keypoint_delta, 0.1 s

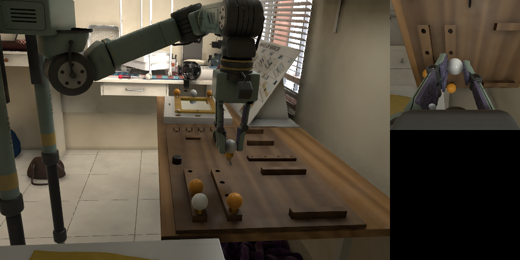R 87 250 649, 1 100 -1, 99 -1 11, 27. Base. Camera 366, 2 33 94, 100 -5 0

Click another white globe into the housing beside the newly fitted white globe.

R504501555526499504473500498 B500500500
